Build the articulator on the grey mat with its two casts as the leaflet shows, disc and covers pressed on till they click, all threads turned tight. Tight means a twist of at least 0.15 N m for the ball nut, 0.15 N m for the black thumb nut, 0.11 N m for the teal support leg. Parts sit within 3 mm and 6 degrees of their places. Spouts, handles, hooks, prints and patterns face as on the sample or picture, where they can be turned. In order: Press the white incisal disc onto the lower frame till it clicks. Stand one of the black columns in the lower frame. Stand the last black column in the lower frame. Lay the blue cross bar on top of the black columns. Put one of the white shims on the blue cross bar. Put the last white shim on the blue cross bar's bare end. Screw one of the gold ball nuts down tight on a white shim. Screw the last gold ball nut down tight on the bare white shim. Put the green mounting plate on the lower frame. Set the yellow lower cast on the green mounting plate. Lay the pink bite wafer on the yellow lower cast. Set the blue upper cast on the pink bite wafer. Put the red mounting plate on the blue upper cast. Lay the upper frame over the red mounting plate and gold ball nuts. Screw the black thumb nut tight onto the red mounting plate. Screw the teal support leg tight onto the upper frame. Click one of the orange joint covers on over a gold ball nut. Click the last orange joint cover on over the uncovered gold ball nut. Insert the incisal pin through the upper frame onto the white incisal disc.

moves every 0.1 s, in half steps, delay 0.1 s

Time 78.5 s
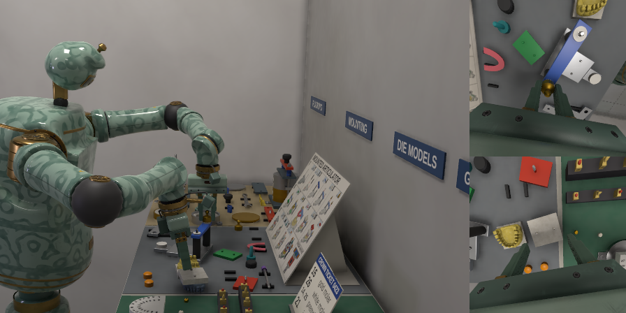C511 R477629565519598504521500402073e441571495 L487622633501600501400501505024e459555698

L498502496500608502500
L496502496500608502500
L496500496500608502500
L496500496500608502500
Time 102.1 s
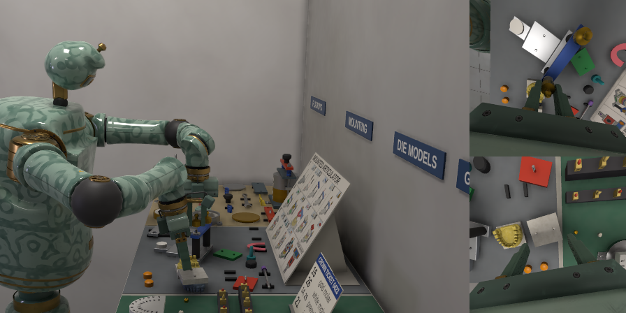C511 R477629565519598504521500402073e441571495 L481618608500600500599500510024e463567678

L500510500
L500508500
L498508500
L498508502
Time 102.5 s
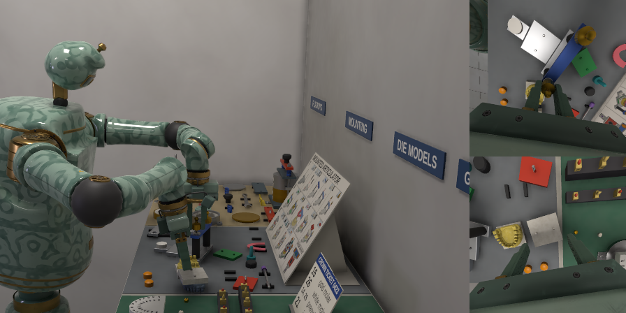C511 R477629565519598504521500402073e441571495 L481621608500600500599500510024e463568678

L498506502
L498504500
hold
hold
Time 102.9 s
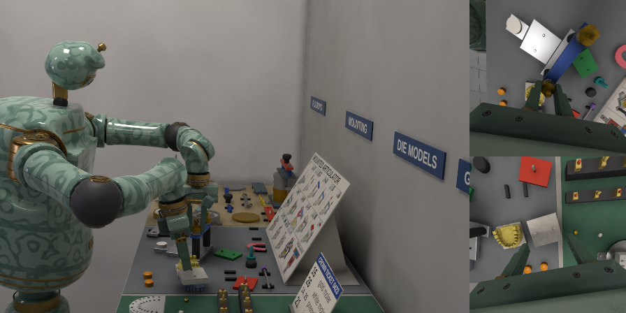C511 R477629565519598504521500402073e441571495 L481622608500600500599500510024e463569678

L498500502500544500500
L498502502500590500500
L498502502500606498500
L498502502500608498500
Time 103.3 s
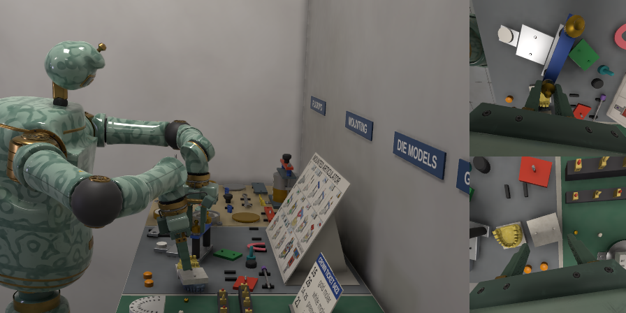C511 R477629565519598504521500402073e441571495 L481622608500600500598500478024e463567678

L500502502500608498500
L500502502500608498500
L500502502500608498500
L500502502500610498500
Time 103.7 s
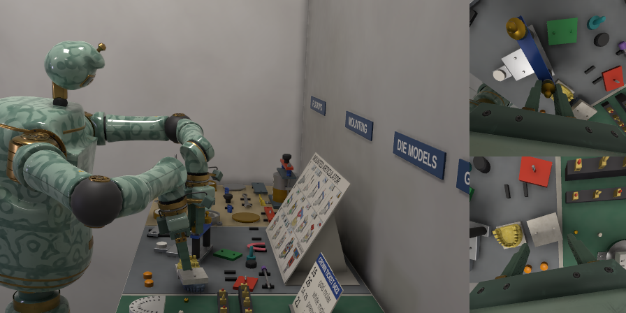C511 R477629565519598504521500402073e441571495 L481622608500600500552500414024e463562678

L500502500500610498500
L500502500500608498500
L502502500500608498500
L500502500500608500500e500494496
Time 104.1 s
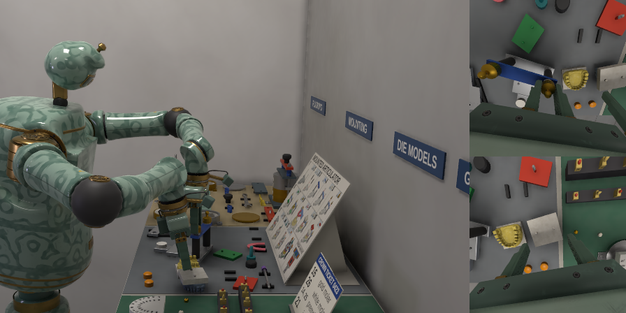C511 R477629565519598504521500402073e441571495 L481622608500600500473500404024e463557678

L500502498500608500500
L500500498500608500500
L500500498500608498500
L500502498500608500500
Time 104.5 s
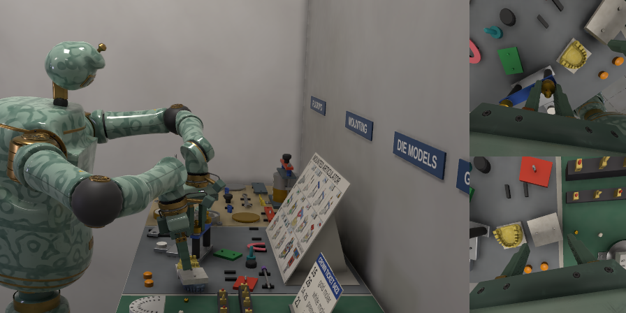C511 R477629565519598504521500402073e441571495 L481622609500600501412500453024e462555677

L500502498500608500500
L500502496498608500500
L498500496500608500500
L498500496500608500500
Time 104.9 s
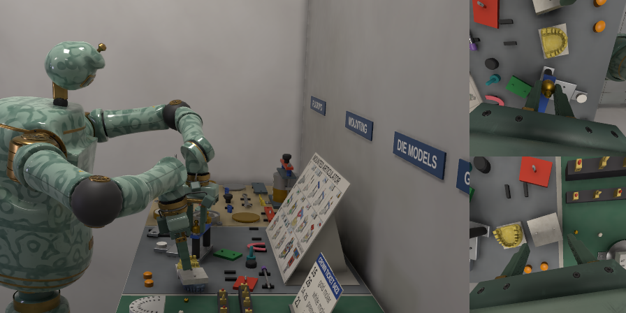C511 R477629565519598504521500402073e441571495 L481622609500600501405500531024e462552676

L498500496498608500500
L498502496498608500500
L496500496500608500500
L496500498500608500500
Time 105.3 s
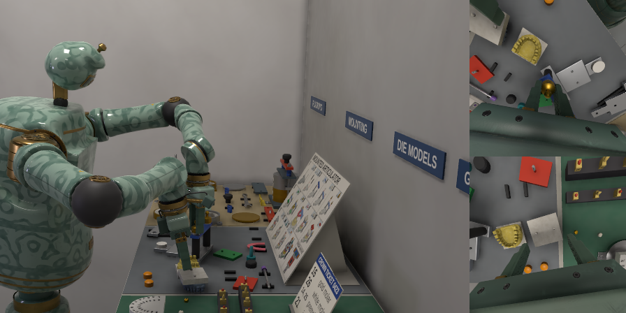C511 R477629565519598504521500402073e441571495 L481622609500600501457500590024e461549675

L496500498500608500500
L496500498500600500510
L496500498500562500500
L498498500500514500500
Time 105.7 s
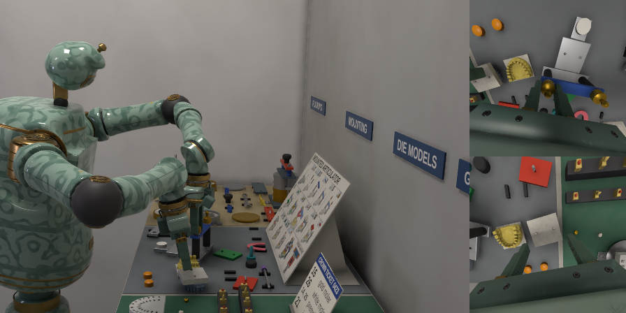C511 R477629565519598504521500402073e441571495 L481623608500600501534499594034e461547674

L500498500500460500500
L500498500500416500500
L500498502500396500500e504516504
L500498502500394500500
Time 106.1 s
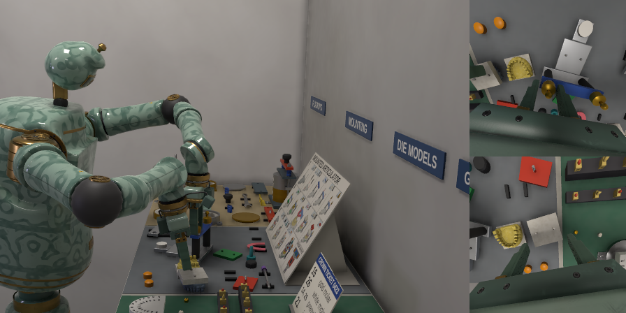C511 R477629565519598504521500402073e441571495 L481622608500600501512499599034e461548674

L500500502498394500500
L498500500498394500500
L498498500500394500500
L498498500500394500500
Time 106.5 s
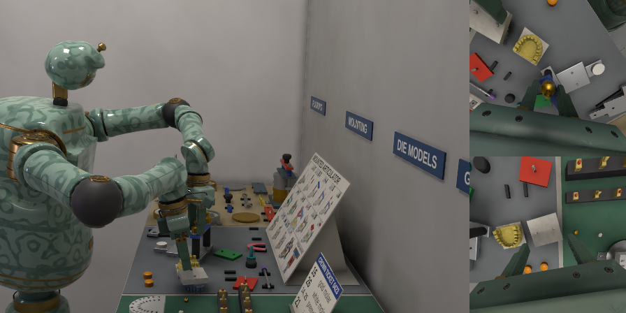C511 R477629565519598504521500402073e441571495 L481622608500600500437500578034e462551676

L498500500500394500500
L498500500500396500500
L500500500500394500500
L500498502500394500500
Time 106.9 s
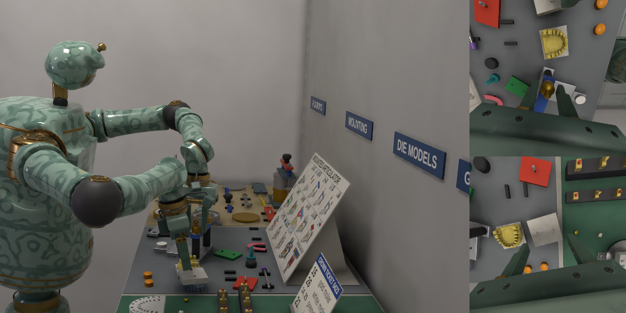C511 R477629565519598504521500402073e441571495 L481622608500600500400500510034e462553676

L500498502500394500500
L498500500500394500500
L498500500500394500500
L498500500500396500500
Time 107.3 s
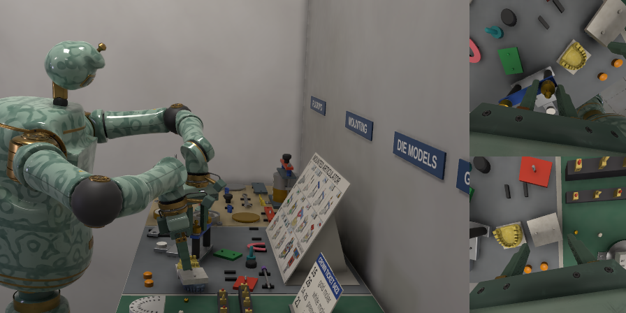C511 R477629565519598504521500402073e441571495 L481622608500600500424500435034e462555677

L498500500500394500500
L498498500500394500500
L498498500500394500500
L500500500500394500500
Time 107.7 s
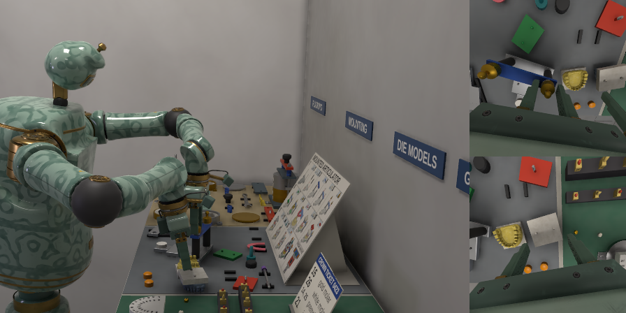C511 R477629565519598504521500402073e441571495 L481622608500600500494500400034e463558678

L500500500500394500500
L500500500500394500500
L498498500500394500500
L498500500500394500500
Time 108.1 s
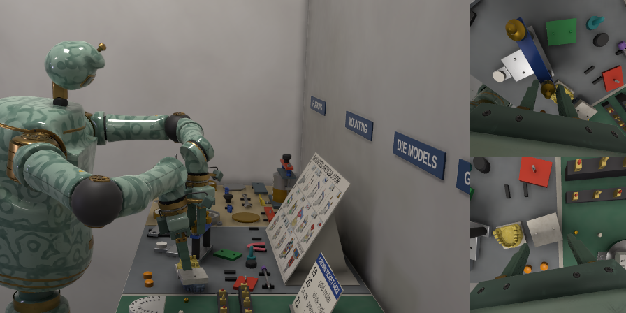C511 R477629565519598504521500402073e441571495 L481622608500600500567500426034e463562678

L500500500500394500500
L500500500500396500500
L500500500500394500500
L498500500500402502500
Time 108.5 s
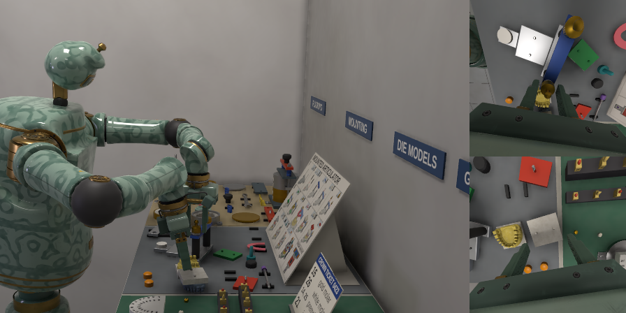C511 R477629565519598504521500402073e441571495 L481622608501600500600499497034e463567678

L498498500500438500500
hold
L500500500500498500500
hold
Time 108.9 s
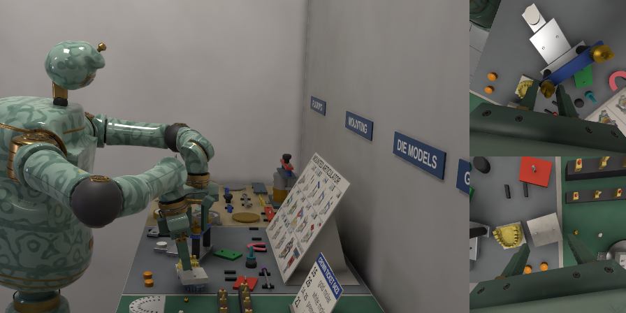C511 R477629565519598504521500402073e441571495 L481622608501600500590499543034e463570678

hold
L498498500500500500479
hold
hold
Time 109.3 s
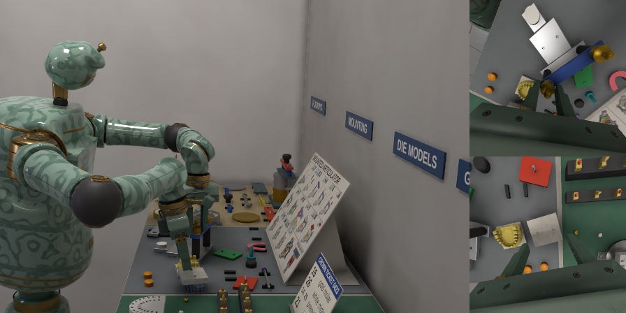C511 R477629565519598504521500402073e441571495 L481623608500600500590500543024e463570678

hold
L498498502500508500500
L498500500500544500500e500498502
L498500500500584500500
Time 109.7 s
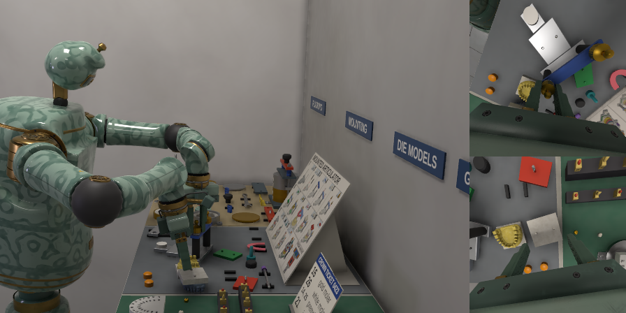C511 R477629565519598504521500402073e441571495 L481623608500600500593500536024e463570678

L498500500500602500500
L498500500500606500500
L498500502500606500500
L498500502500606500500
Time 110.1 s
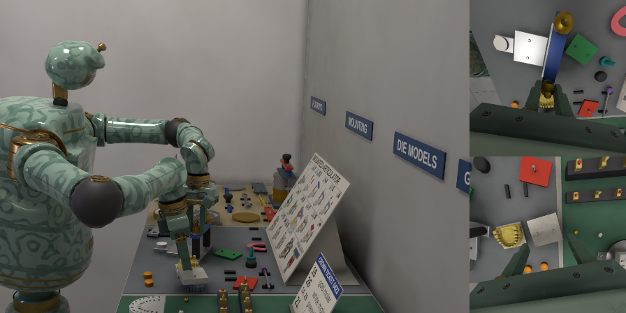C511 R477629565519598504521500402073e441571495 L481623608500600500593500462024e463566678

L498500502500606500500
L498500500500606500500
L498500500500606500500
L498500500500606500500
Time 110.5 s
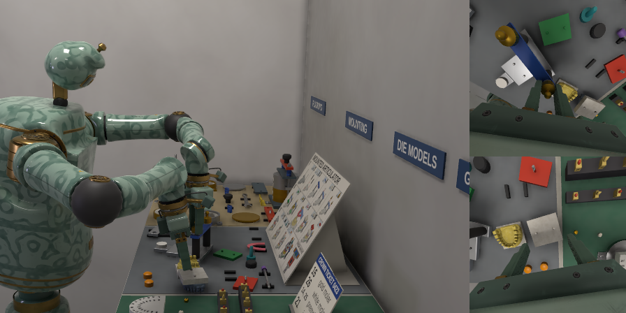C511 R477629565519598504521500402073e441571495 L481623608500600501538501407024e463561678

L498500500500606500500
L498500500500606500500
L500500500500606500500
L500500500500606500500
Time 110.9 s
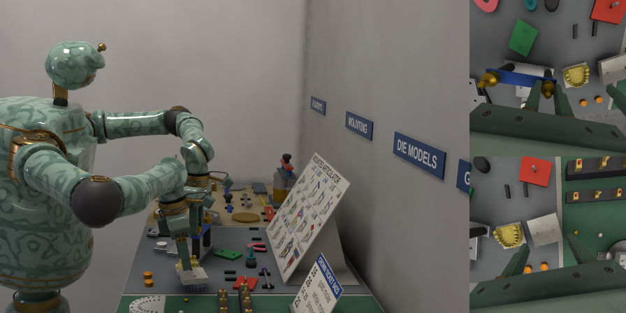C511 R477629565519598504521500402073e441571495 L481623608500600501460501408024e463557677

L500500500500606500500
L500500500500606500500e500496498
L500500500498606500500
L500500500500606500500
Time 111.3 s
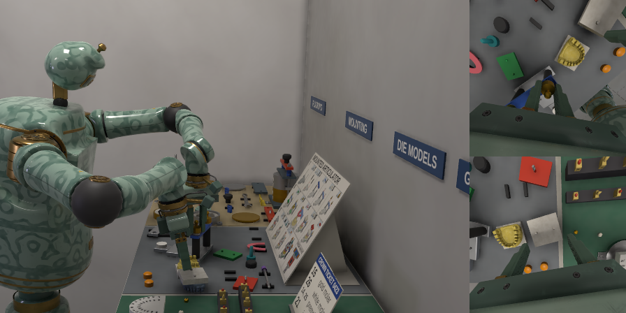C511 R477629565519598504521500402073e441571495 L481623608500600501406500465024e462554677

L498500498500606500500
L498500498500606500500
L498500498500606500500
L498500498500606500500
